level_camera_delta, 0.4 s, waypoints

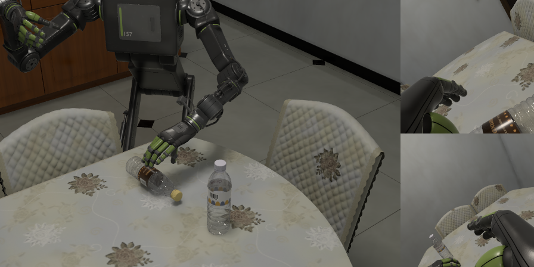R -454 649 1618, 92 35 -17, -14 -12 -98, 96, tips 15 -12 123, 21 106 124, 4 106 125, -13 107 122, -28 104 102. L -115 978 1408, -36 91 -22, 67 42 62, 96, tips 15 12 123, 22 -106 124, 4 -106 125, -13 -106 121, -28 -103 103. Camera 1079, 0 53 85, 100 -1 0

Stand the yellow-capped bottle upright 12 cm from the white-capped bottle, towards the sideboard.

R500500500 L486555493498501500472t500485501i499524502m500521500r500522500l500518506
